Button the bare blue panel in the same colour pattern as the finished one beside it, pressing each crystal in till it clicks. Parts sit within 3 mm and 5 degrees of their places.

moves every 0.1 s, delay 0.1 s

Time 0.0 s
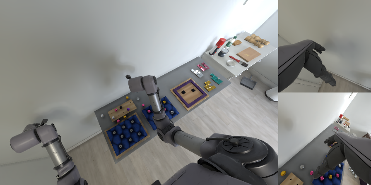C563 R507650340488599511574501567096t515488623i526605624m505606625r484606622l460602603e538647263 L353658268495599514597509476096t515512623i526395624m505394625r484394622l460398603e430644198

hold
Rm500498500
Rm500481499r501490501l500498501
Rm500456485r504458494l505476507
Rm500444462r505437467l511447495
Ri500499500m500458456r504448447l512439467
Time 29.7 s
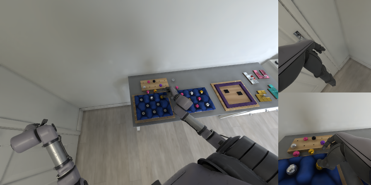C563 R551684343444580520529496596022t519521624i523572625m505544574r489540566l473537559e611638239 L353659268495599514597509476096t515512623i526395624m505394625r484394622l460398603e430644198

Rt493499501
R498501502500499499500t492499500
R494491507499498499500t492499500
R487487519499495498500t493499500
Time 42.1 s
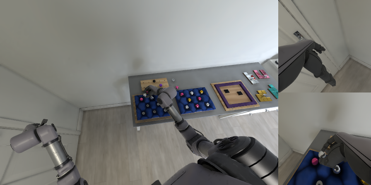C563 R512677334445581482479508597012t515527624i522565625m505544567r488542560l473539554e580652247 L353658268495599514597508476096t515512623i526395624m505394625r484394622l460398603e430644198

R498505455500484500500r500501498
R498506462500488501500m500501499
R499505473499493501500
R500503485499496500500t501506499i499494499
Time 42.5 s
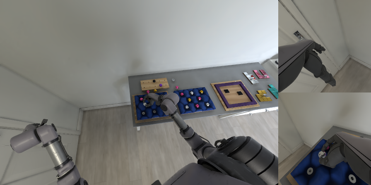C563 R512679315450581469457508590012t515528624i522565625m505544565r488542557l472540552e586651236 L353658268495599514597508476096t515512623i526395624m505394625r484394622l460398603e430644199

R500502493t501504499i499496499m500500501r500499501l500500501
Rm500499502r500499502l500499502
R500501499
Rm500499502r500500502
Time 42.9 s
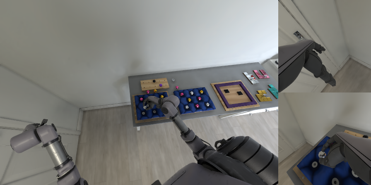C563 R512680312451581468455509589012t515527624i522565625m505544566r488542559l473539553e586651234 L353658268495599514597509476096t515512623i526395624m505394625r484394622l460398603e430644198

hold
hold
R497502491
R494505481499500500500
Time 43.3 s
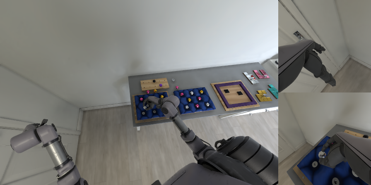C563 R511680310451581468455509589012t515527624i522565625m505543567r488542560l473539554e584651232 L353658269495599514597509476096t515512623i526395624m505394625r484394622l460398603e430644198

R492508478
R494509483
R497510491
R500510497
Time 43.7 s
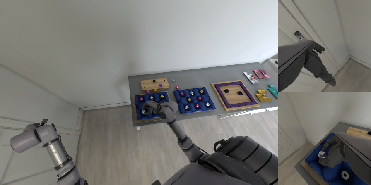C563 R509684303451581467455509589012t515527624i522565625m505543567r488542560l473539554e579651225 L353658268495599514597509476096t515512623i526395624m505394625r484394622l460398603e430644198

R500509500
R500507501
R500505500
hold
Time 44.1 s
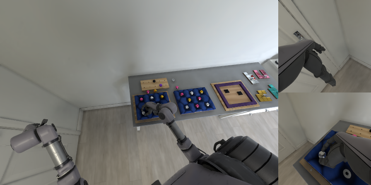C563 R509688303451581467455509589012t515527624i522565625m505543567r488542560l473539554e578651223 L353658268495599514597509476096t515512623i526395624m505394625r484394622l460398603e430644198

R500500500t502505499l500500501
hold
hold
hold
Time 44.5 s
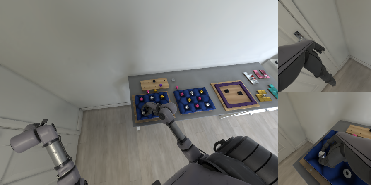C563 R509688303451581467455509589012t516527624i522565625m505543567r488542560l473539555e578651223 L353658268495599514597509476096t515512623i526395624m505394625r484394622l460398603e430644198

Rt501502500i500498500
Rt499500500i500499500
Rt500499500i500501500
hold
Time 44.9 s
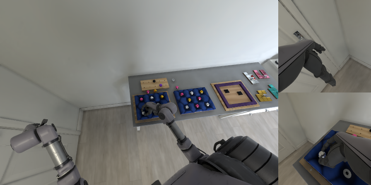C563 R509688303451581467455509589014t515526625i522566626m505543567r488542560l473539555e578651223 L353658268495599514597509476096t515512623i526395624m505394625r484394622l460398603e430644198

Rt500499500i500501500
Rt500499500i500501500
Rt500497500i500503500
Rm500500501r500500501l500500501
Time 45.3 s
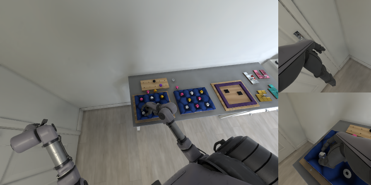C563 R509688303451581467455509589015t516525625i522567626m505543567r488542560l473539555e578651223 L353658268495599514597509476096t515512623i526395624m505394625r484394622l460398603e430644198

Rm500500504r500499503l500499503
Rm500500505r500499504l500499503
R500495501501500501500t499498500i500503500m500500505r500499504l500499503
R499486502502500502500t499497500r500499503
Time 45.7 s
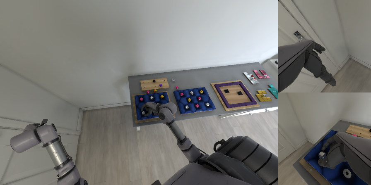C563 R509687303450581467455509589019t515523625i523570626m505543572r489541564l473538558e579651223 L353658268495599514597509476096t515512623i526395624m505394625r484394622l460398603e430644198

R498484505504500502500
R495489511505500503500t500499500m500500501l500500501
R493495512505500503500
R495499510505500503500
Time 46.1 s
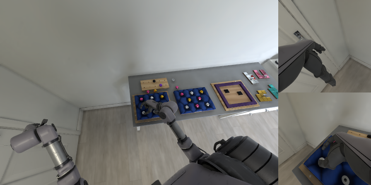C563 R507682306448581472455502589022t515520625i523572626m505543574r489540566l473537559e579651224 L353658268495599514597509476096t515512623i526395624m505394625r484394622l460398603e430644198

R497503505504500503500
R500506502
R500507500
R500508500
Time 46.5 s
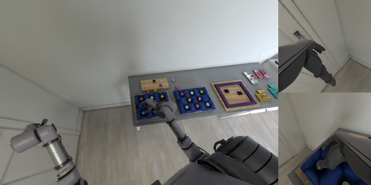C563 R506683308445580475455497589022t515520625i523572626m505543574r489540566l473538560e579651225 L353658268495599514597509476096t515512623i526395624m505394625r484394622l460398603e430644198

R501508500
R501507499t497499500
Rt495499500
Rt493499500
hold
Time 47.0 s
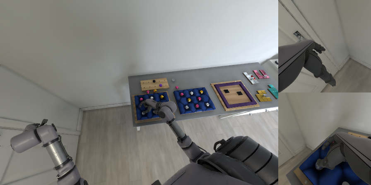C563 R506684309445580475455497589022t519521624i523572626m505543574r489540566l473538560e579651226 L353659268495599514597509476096t515512623i526395624m505394625r484394622l460398603e430644198

R503500500501501499500t492499500
R509490504501504498500t491499500
R518486511500508496500
R527488518499513494500t500499500
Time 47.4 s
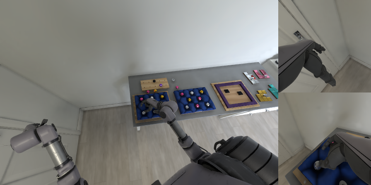C563 R509681310446581478459498591023t512520624i523572626m505543574r489540566l473538560e581651226 L353658268495599514597509476096t515512623i526395624m505394625r484394622l460398603e430644198

R531494521498516493500t503500500
R532498521498517493500t504501500
R531499521498517493500
R531499521498517492500
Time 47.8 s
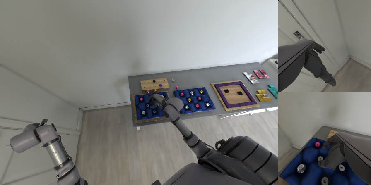C563 R522679320450586487481504598023t514520624i523572626m505543574r489540566l473538560e589649230 L353658268495599514597509476096t515512623i526395624m505394625r484394622l460398603e430644198

R530500521498517492500
R530500521498517492500
R530500521498517492500
R529500521498517493500
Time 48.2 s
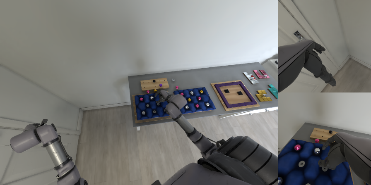C563 R536679329458591496507508599022t515520624i523572626m505543574r489540566l473538560e595647235 L353658268495599514597509476096t515512623i526395624m505394625r484394622l460398603e430644198

R529500521497517493500
R530500521497517492500
R531500521498517492500
R530500521498517492500
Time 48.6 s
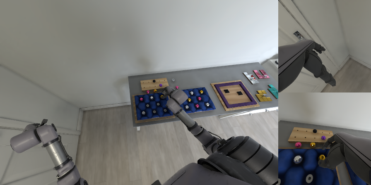C563 R550679339468595502533510594022t515520624i523572626m505543574r489540566l473538560e598646243 L353658268495599514597509476096t515512623i526395624m505394625r484394622l460398603e430644198

R530500521498516492500
R529500522498516492500
R530500522497517492500
R530501522497517492500
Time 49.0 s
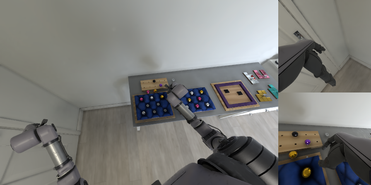C563 R563679348479598505557507582022t515520624i523572626m505543574r489540566l473538560e599644253 L353658268495599514597509476096t515512623i526395624m505394625r484394622l460398603e430644198

R532505523498516492500
R535511525498515492500
R532515523498513494500
R524515517499508496500
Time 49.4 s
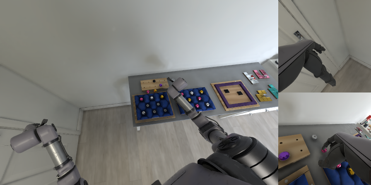C563 R578683359492600505575503566022t515520624i523572626m505543574r489540566l473538560e597643263 L353658268495599514597509476096t515512623i526395624m505394625r484394622l460398603e430644198

R515512510500504497500
R507507504500502498500
R502504502
hold
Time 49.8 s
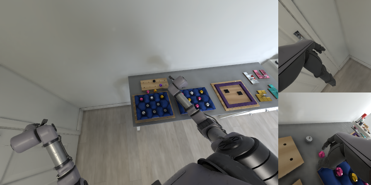C563 R584687363495600504579501561022t515520624i523572626m505543574r489540566l473538560e595642267 L353658268495599514597509476096t515512623i526395624m505394625r484394622l460398603e430644198

hold
hold
R506502501
R512505501
R511509501
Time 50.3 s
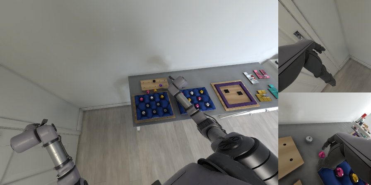C563 R585687363495600505579501561022t515520624i523572626m505543574r489540566l473538560e596642267 L353658268495599514597509476096t515512623i526395624m505394625r484394622l460398603e430644198

R505512501t500502500i500498500
R501512500t500505500i499495500
R500508500t500505500
R501505500t500505500i499495500
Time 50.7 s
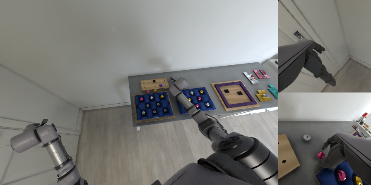C563 R588692363495600505579501561020t515522624i523570626m505543574r489540566l473538560e597642267 L353658268495599514597509476096t515512623i526395624m505394625r484394622l460398603e430644198

Rt500504500i499495500
Rt500504500i499495500
Rt501502499i500497499
Rt501506498i500494498m500500498r500501498l500500498
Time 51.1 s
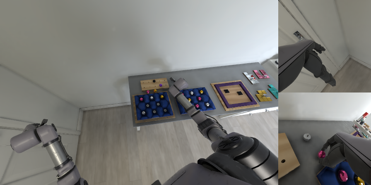C563 R588693363495600505579501561013t515526625i522566626m505543574r489540566l473538560e596642267 L353658268495599514597509476096t515512623i526395624m505394625r484394622l460398603e430644198

Rt501507498i499493498m500500497r500500497
R500499500t501508498m500500497l500500497
R500488500t501507499m500500497r500500497
R498476498m500500497r500500497l500500498
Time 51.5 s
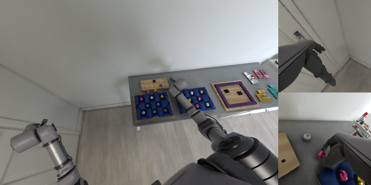C563 R588693363495600505579501561012t514527624i522565626m505543572r489540563l473538558e596642267 L353658268495599514597509476096t515512623i526395624m505394625r484394622l460398603e430644198

R491468492500496500500i499493498m500500497l500500498
R482468483500490500500m500500497r500500497l500500498
R474476476500486500500
R471487474500483500500m500500497r500501498l500501498
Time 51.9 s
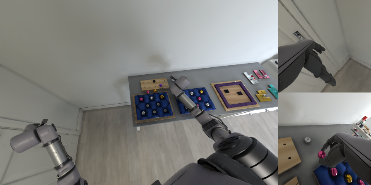C563 R584681359495600505574500567012t514527624i522565626m505543568r489540560l473538555e602640265 L353658268495599514597508476096t515512623i526395624m505394625r484394622l460398603e430644198

R470494474500482501500
R471498474499482501500
R472500475499482500500m500501499r500501499l500501499
R471500475500482500500
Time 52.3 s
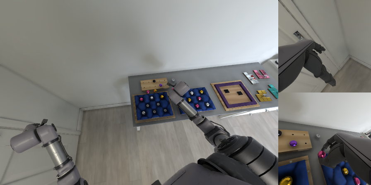C563 R571677348494600503555501584012t514527624i522565626m505543565r488541558l473538553e602642255 L353658268495599514597509476096t515512623i526395624m505394625r484394622l460398603e430644198

R470501474500482501500
R470501473500482501500
R468503472500483500500
R467504471500484500500
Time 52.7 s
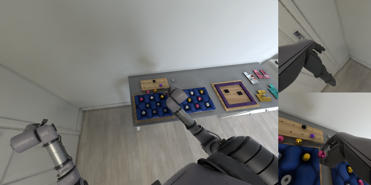C563 R558677336493600502530500596013t514527624i522565626m505544564r488542557l472539552e596647243 L353658268495599514597509476096t515512623i526395624m505394625r484394622l460398603e430644198

R472504475499489500500
R481504483499494500500
R489503492500497501500
R495502496500498501500
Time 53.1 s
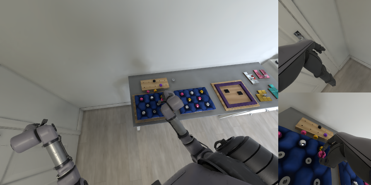C563 R546679326494600500513501599013t514527624i522565626m505544564r488542557l472539552e581652230 L353658268495599514597509476096t515512623i526395624m505394625r484394622l460398603e430644199

R499500498
hold
R500500500
hold
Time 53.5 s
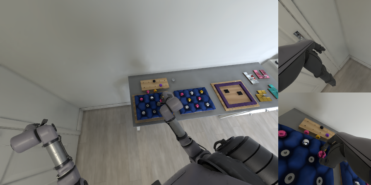C563 R545679325493600500511501599013t514527624i522565626m505544564r488542557l472539552e580652229 L353658268495599514597509476096t515512623i526395624m505394625r484394622l460398603e430644198

hold
R493504495
R486508491501500500500
R486511491
R492512494501500500500
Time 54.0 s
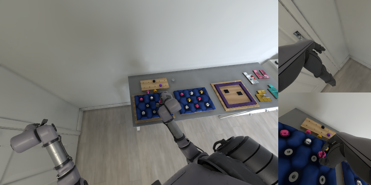C563 R541681322493600501511500599013t514527624i522565626m505544564r488542557l472539552e572652223 L353658268495599514597509476096t515512623i526395624m505394625r484394622l460398603e430644198

R498510498
R500509500
R500508500
R500506500
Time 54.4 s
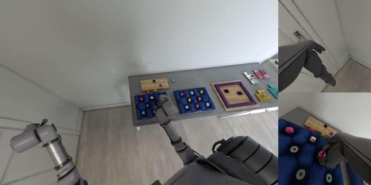C563 R540686321493600501511500599013t514527624i522565626m505544564r488542557l472539552e571652222 L353658268495599514597509476096t515512623i526395624m505394625r484394622l460398603e430644198

hold
R500501500
hold
hold
Rt501505499i499495499
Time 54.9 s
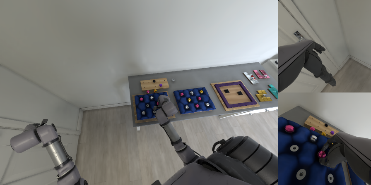C563 R540687321493600501511499599012t514527624i522565626m505544564r488542557l472539552e571652221 L353658268495599514597509476096t515512623i526395624m505394625r484394622l460398603e430644198

Rt501502500i500498500
Rt500499500i500501500
hold
Rt500498500
